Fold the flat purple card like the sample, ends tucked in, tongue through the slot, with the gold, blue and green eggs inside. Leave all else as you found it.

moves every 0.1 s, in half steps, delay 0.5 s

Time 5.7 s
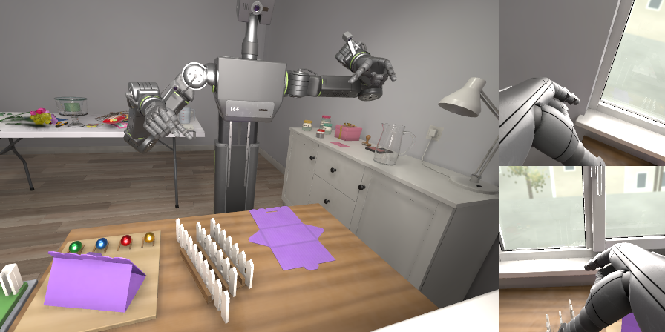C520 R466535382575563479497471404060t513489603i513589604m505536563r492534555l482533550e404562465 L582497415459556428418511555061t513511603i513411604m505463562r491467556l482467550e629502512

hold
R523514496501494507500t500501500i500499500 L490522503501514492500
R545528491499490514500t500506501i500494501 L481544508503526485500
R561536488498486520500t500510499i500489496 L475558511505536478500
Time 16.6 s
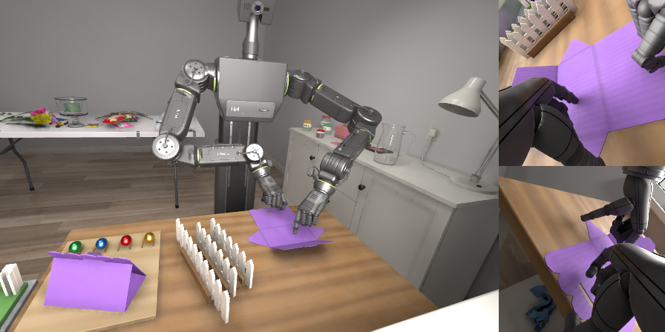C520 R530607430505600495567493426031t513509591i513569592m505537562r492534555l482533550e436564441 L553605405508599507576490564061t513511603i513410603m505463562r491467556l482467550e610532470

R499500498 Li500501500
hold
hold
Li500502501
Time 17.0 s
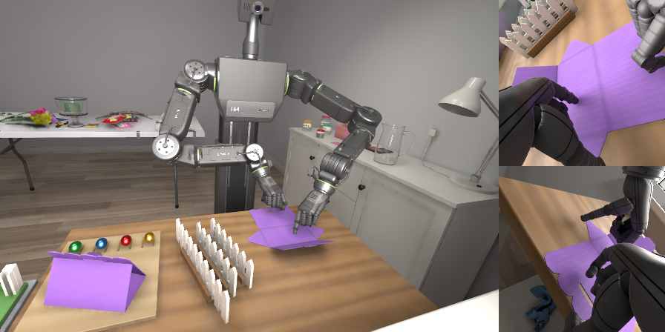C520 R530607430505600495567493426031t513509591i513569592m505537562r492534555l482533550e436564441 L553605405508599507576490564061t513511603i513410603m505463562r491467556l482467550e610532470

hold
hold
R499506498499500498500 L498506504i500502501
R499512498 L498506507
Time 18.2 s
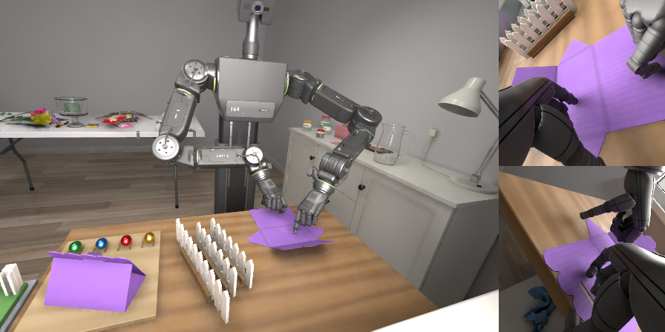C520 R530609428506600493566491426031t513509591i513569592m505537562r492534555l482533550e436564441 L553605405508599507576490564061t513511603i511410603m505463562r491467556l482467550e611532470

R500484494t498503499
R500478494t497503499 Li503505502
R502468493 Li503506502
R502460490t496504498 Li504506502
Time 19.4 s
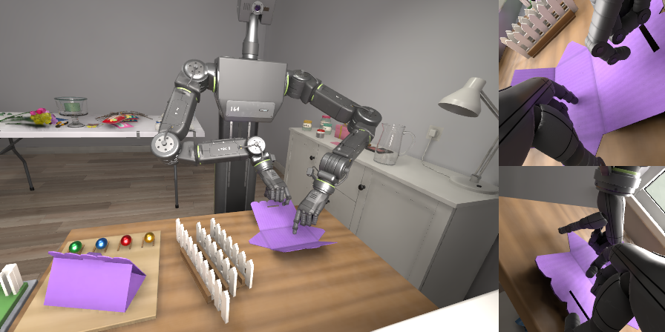C520 R532596423508599491563488423031t512509591i513569592m505537562r492534555l482533550e438561437 L553605405508599506576490564061t513511603i512410603m505463562r491467556l482467550e611532470

R513478444490512495500e515488484
R514482443493508495500t500499500e516486481
R513472450495504497500t500498500e514482480 Li502511502
R507462459t501498500e509478479 Li501511502
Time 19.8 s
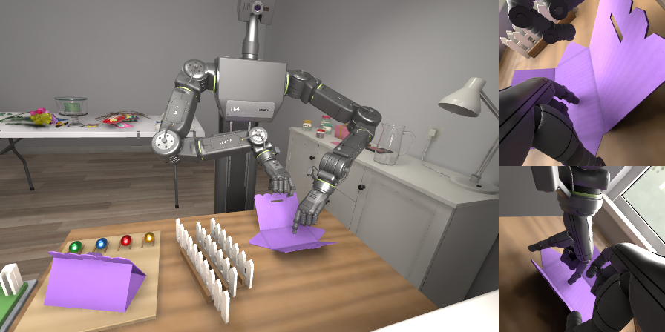C520 R534587416511598484557481420029t511511590i513569592m505537562r492534555l482533550e440560435 L552605405508599506576490564061t513511603i513411604m505463562r491467556l482467550e611532470

R489476465500490500500t501498500
R470500465503480503500
R456524464505468506500t501499500
R450534463504462507500 Li501511502
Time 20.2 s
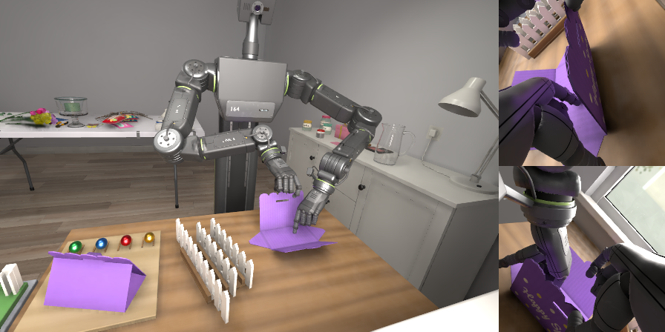C520 R537581405513597479552475418029t511511590i513569592m505537562r492534555l482533550e443557431 L552605405507600506576490564059t513511603i514414605m505463562r491467556l482467550e611532470

R450540463505460509500 Li500511502
R452542465506460508500
R455544465506460508500
R456544467506458508500
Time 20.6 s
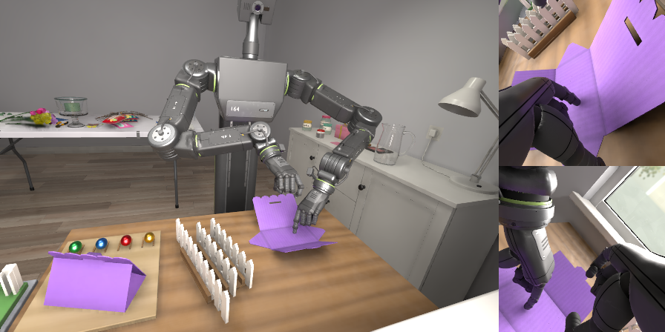C520 R534580399514597480558476422031t512510591i513569592m505537562r492534555l482533550e440553429 L552605405507600506576490564059t513511603i514414604m505463562r491467556l482467550e611532470

R457548468506458508500
R460550468506458508500
R461552470506460508500
R465554472506462508500
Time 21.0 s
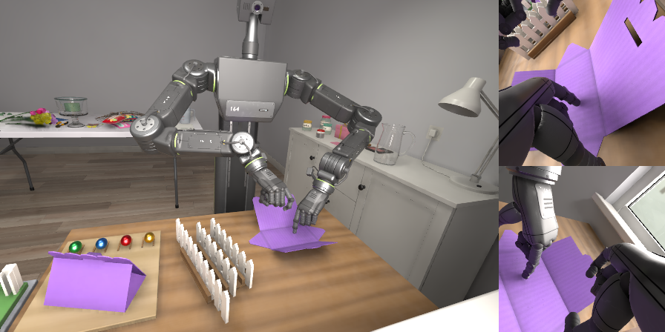C520 R525587392512598487577482439031t513509591i513569592m505537562r492534555l482533550e429547427 L552605405508600506576490564059t513511603i513414604m505463562r491467556l482467550e611532470

R475554480505468506500
R484550487503476503500
R493534495501486502500
R497516500
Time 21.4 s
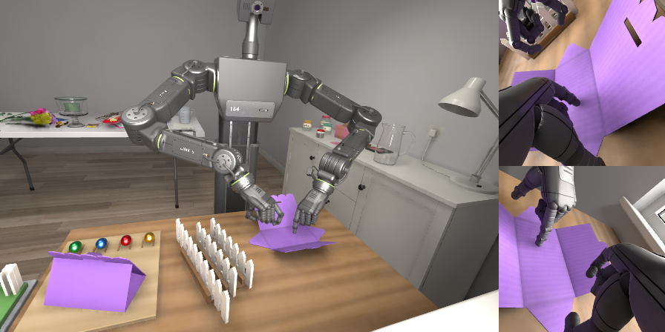C520 R518596387510599494591489461031t513509591i513569592m505537562r492534555l482533550e424540424 L552605405508600506576490564059t513511603i513414604m505463562r491467556l482467550e611532470

hold
hold
hold
hold
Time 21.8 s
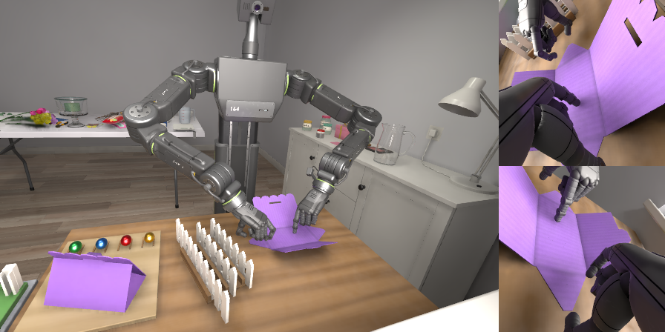C520 R513606383508600499597492478031t513509591i513569592m505537562r492534555l482533550e426538422 L552605405508600506576490564059t513511603i513414604m505463562r491467556l482467550e611532470

hold
R503500503e503494495
hold
hold
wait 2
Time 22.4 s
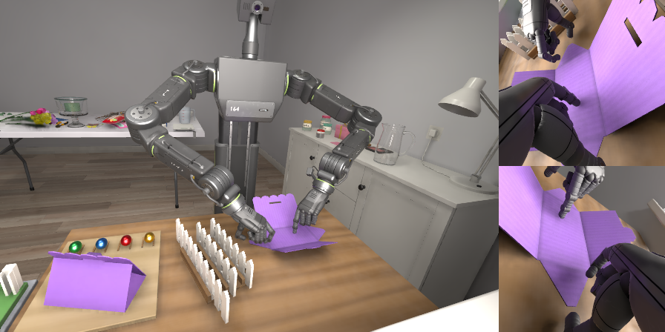C520 R513607383507600499598493479031t513509591i513569592m505537562r492534555l482533550e427539422 L552605405508600506576490564059t513511603i513414604m505463562r491467556l482467550e611532470

hold
hold
hold
hold
hold
hold
hold
Li500511502
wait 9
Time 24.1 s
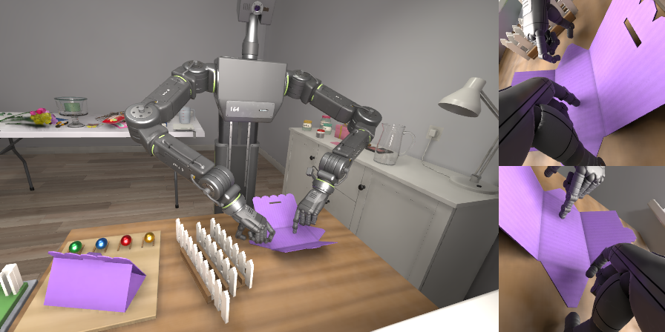C520 R513607383507600499598493479031t513509591i513569592m505537562r492534555l482533550e427538421 L552605405508600506576490564059t513511603i513414604m505463562r491467556l482467550e611532470

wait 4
R503500495500498500500 Li501510503
R507500489500496500500
R508506491
R505514496
R506512500 Li501510502
R508506503
R512506505 Li501509502
R514506507
R514504507
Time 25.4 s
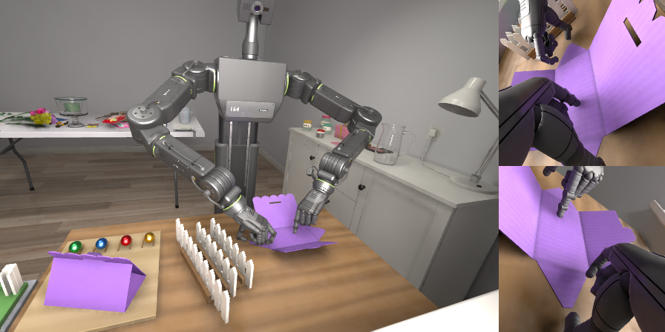C520 R514608382507600499598493481031t513509591i513569592m505537562r492534555l482533550e430539421 L552605405508600506576490564059t513511603i513414605m505463562r491467556l482467550e611532470

R514502507500500500500
R510500505
R507496505t502500500 Li501509502
R507488505t503501500
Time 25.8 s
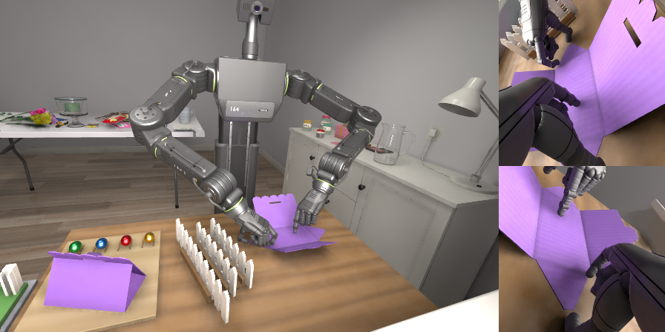C520 R515608382507600499598493481031t512509591i513569592m505537562r492534555l482533550e431539421 L552605405508599506576490564059t513511603i513414605m505463562r491467556l482467550e611532470

R510480505
R511472504503508495500
R515468503508518491500t504502500
R520464502510526487500t504503499
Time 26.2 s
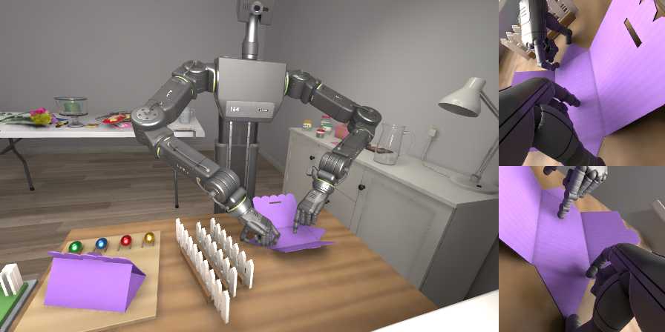C520 R517608382506600499598493481032t511508591i513569592m505537562r492534555l482533550e432539421 L552605405508600506576490564059t513511603i513415605m505463562r491467556l482467550e611532470

R524464503511528485500
R531468505510530484500 Li502505501
R535474507510532481500t504503499
R539488509510534481500 Li502504501
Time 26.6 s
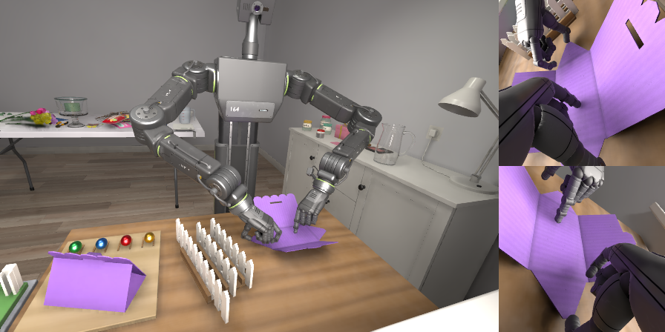C520 R517606382507600499598493480033t511508591i513569592m505537562r492534555l482533550e431538420 L552604405508600506576490564058t513511603i513417605m505463562r491467556l482467550e611532470

R542502509509534479500 Li502504501
R539516509509536479500
R535526507507538478500t498498500 Li502504501
R529522507505538478500t498498500 Li502504501
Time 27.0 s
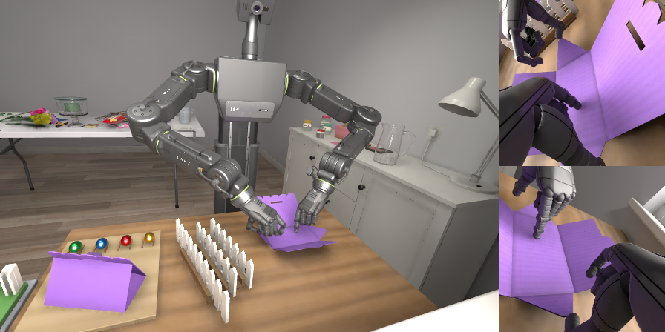C520 R521599383516599503592487464031t513509591i513569592m505537562r492534555l482533550e429537420 L552604405508600506576490564057t513511603i512419606m505463562r491467556l482467550e611532470

R525524508505538478500t498498500
R520524504503534479500t498498500
R513526502501530483500
R507522502500522487500 Li502504501
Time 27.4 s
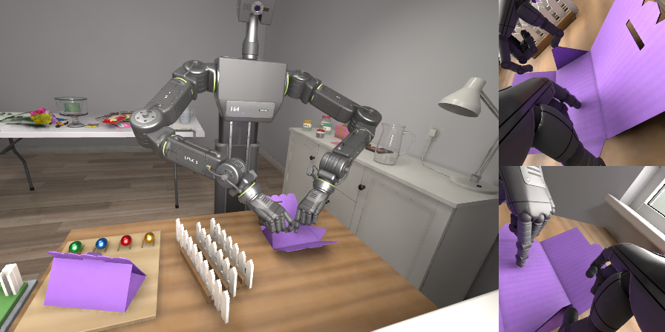C520 R528598384528596505581480445029t516512590i513569592m505537562r492534555l482533550e431543423 L552604405508600506576490564057t513511603i513418606m505463562r491467556l482467550e611532470

R504520502t499499500
R501512502500506497500 Li502503501
hold
hold
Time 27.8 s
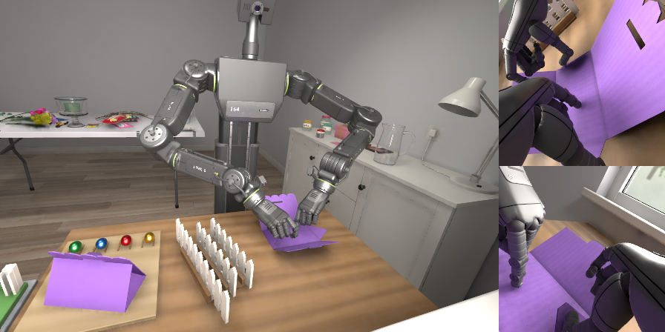C520 R534602385541591501563473427030t514510591i513569592m505537562r492534555l482533550e434556432 L553604405507600506576490564057t513511603i513418606m505463562r491467556l482467550e611532471

hold
hold
R501506502 Li502502500
hold
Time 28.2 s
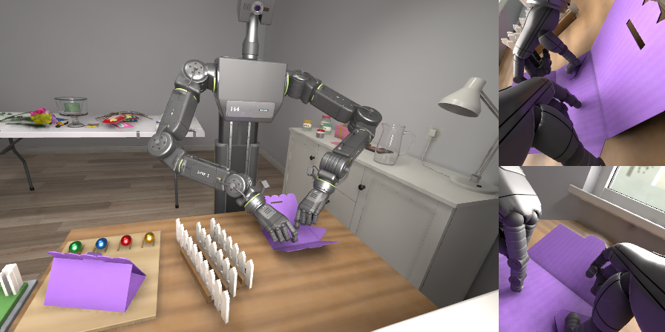C520 R535605385546589497554470421031t513509591i513569592m505537562r492534555l482533550e436562438 L553604405508600506576490564057t513511603i513417606m505463562r491467556l482467550e611532470

hold
R500506500499500498500t500498500
L501506504t500492501i500504500
L503498503503500497500t500489498i500511491
L507488502502498499500t500486492i500514487
L513478497498494501500t500488488
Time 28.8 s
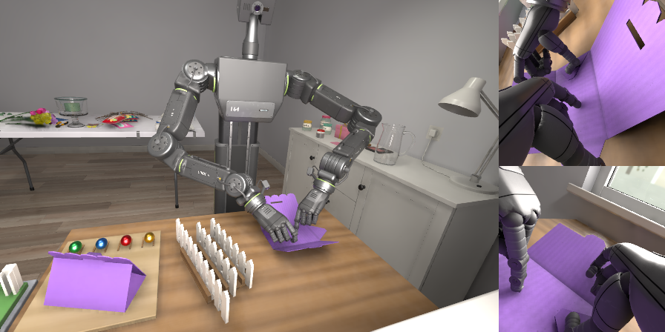C520 R535605385545589497554470421031t512509591i513569592m505537562r492534555l482533550e436562438 L553604405508600506576490564058t513511603i513417605m505463562r491467556l482467550e611532470

L519474494494492505500t500493491i500502494
L529480491492490506500t500496494i500500498
L535490489491490508500t500498500i500502499
L538498486491490511500t500500499i500500499
L538506486491490511500t500499499
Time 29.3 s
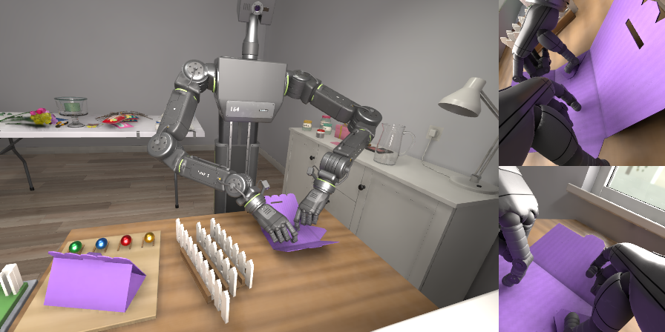C520 R535605385546589497553470421032t513509591i513569592m505537562r492534555l482533550e436562438 L553604405508599507576489565041t513499602i513428598m505463562r491467556l482467550e611532471

Rt499499500 L536512487492490509500
L531516490491490508500t500499498
L525520492492492506500
L519522494494494505500
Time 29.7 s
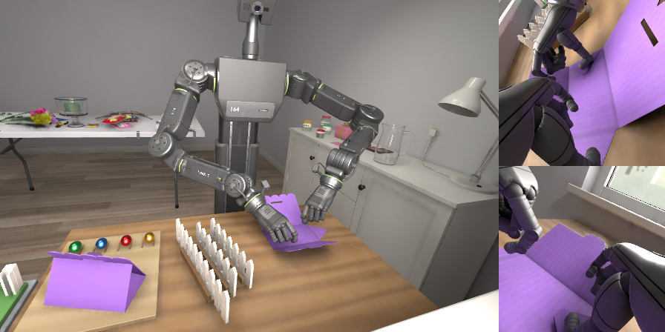C520 R535605385546589497553470421032t513509591i513569592m505537562r492534555l482533550e436562438 L558600404504600503572495569032t513492592i513431592m505463562r491467556l482467550e614531474

L512522495
L506524498
L502524499
L497520500
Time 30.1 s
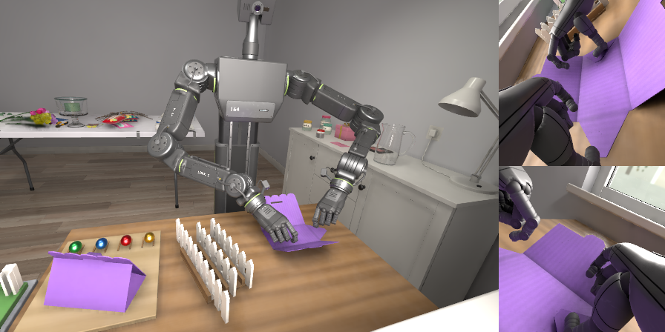C520 R535605385546589497553470421031t513509591i513569592m505537562r492534555l482533550e436562438 L564602401498600498568503573031t513491591i513431591m505463562r491467556l482467550e616532478

L492512499
L489504499
L486504496t500501500
L486504496
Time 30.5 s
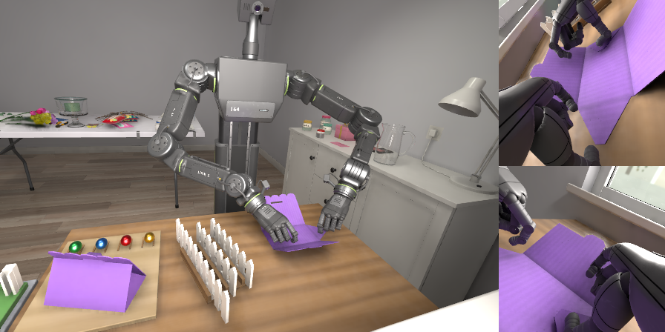C520 R535605385546589497553470421031t513509591i513569592m505537562r492534555l482533550e436562438 L567606400495600495566507575031t513490591i513431591m505463562r491467556l482467550e615534479

L486504496
L487502498
L489498499
L489492499t502499500
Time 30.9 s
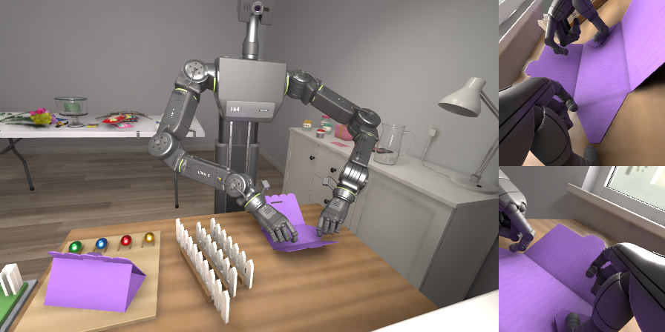C520 R535605385546589497553470421031t512509591i513569592m505537562r492534555l482533550e436562438 L566608399496600495566507575030t512490591i513431591m505463562r491467556l482467550e614535478

L490486498
L489478496500496503500t504498499
L488470495499488508500t504497499
Rt501500500 L485466492499480514500t505496499
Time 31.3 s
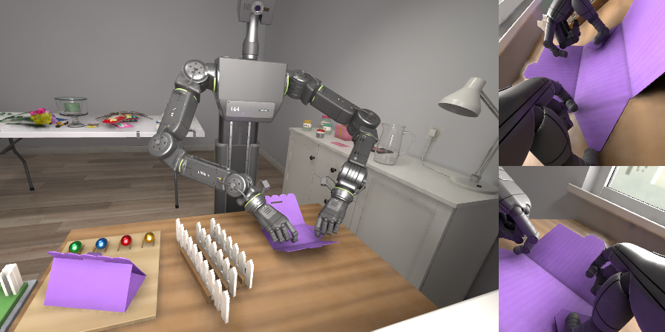C520 R535605385546589497554470421031t512509591i513569592m505537562r492534555l482533550e436562438 L565608399496600495566506575032t511492591i513431591m505463562r491467556l482467550e613535477

L481462490499474517500
L476466487500470518500t505496498e503498503
L467470483498468520500t506496498
Rt503499500 L463480481497468521500t505496498
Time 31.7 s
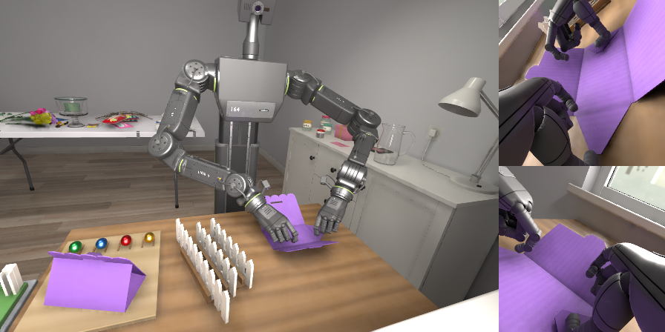C520 R535605385545589497554470421032t512509591i513569592m505537562r492534555l482533550e436562438 L564606398495600495565507576034t510493592i513431591m505463562r491467556l482467550e614535477

L460496481495466522500
Rt503499500 L463508484494464521500t501500499
Rt503499500 L469518485493462522500t499502500
L471518488490462522500
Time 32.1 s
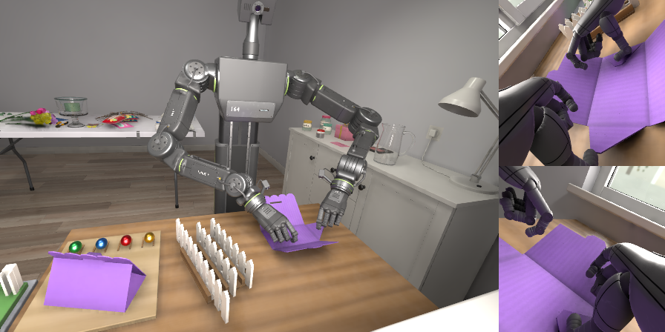C520 R535605385545589497554470421031t511509591i513569592m505537562r492534555l482533550e436562438 L562600397487599494553512584032t511492591i513431591m505463562r491467556l482467550e615534479

L474522488490462522500t499503500
L477524491490464519500t498503500
Rt501499500 L484526493490466516500t498503500
L489526496492472512500t498502500
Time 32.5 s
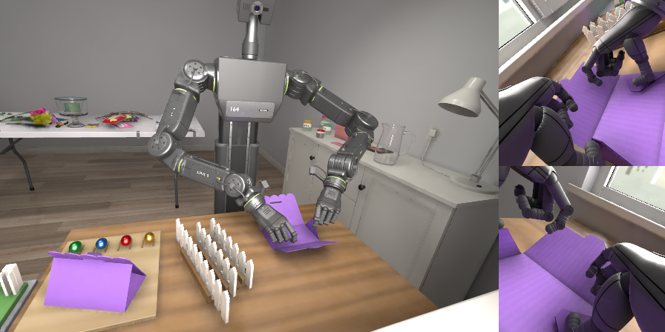C520 R534605385545589497554470421031t513509591i513569592m505537562r492534555l482533550e436562438 L555598393477597489533519592027t516487590i513431591m505463562r491467556l482467550e613539480

Rt500498500 L493522498494482508500
L497516500t499501500
L498508501498496501500
Rt500498500
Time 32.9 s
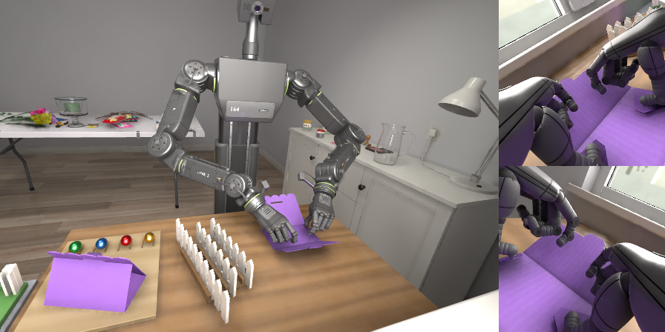C520 R534605385545589497554470421031t514510591i513569592m505537562r492534555l482533550e436562438 L550601391468592477509527596030t515490591i513431591m505463562r491467556l482467550e606553485

hold
hold
R493504501 L497506500
R480502498500498500500t500497500
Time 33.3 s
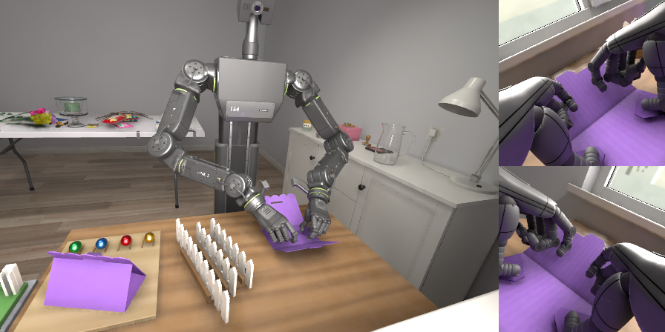C520 R535605385546589497554470421031t513510591i513569592m505537562r492534555l482533550e436562438 L548605390466589470495530595031t513491591i513431591m505463562r491467556l482467550e599561489

R465502496 Lt499501499
R454502492
R449496493t499498500
R451488492e455476494
R454474492t499501500e455472491 Lt499501500
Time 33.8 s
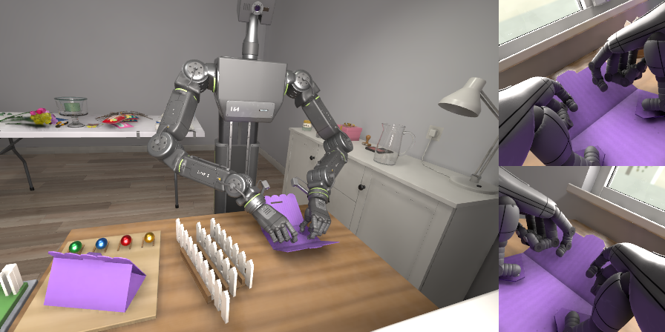C520 R534605385546589497554470421030t513510591i513569592m505537562r492534555l482533550e436562438 L549605390466589470494530595031t513491591i513431591m505463562r491467556l482467550e599561490

R455456494t500502500e453466491
R446438499e439460494
R439430502e432454497
R453448506e449464499
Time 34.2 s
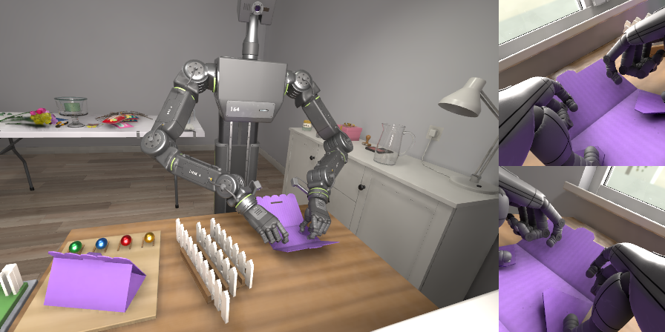C520 R527605384546589497554470422033t513507591i513569592m505537562r492534555l482533550e430560438 L548605390466589470494530595031t513491591i513431591m505463562r491467556l482467550e599561490

Re473480499
hold
R500500500
hold
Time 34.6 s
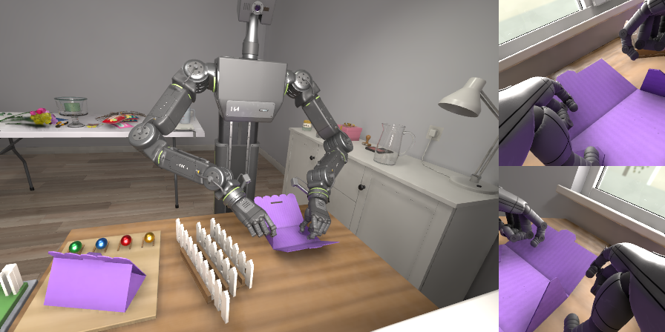C520 R519598382546589497554470422032t513508591i513569592m505537562r492534555l482533550e421555437 L548605390466589470494530595031t513491591i513431591m505463562r491467556l482467550e599561489

hold
Rt500499503i499503504
Rt501494509i499509510
Rt502487512i500515512
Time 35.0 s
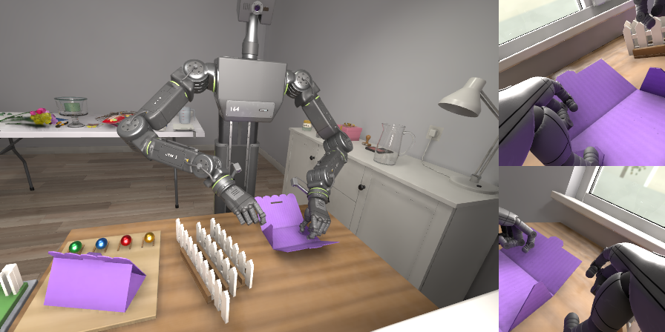C520 R513592383546589497554470422032t513509591i513569592m505537562r492534555l482533550e414550437 L548605390466589470494530595031t512491591i513431591m505463562r491467556l482467550e599561489

Rt500483509i501513508
Ri501510503
hold
hold
hold
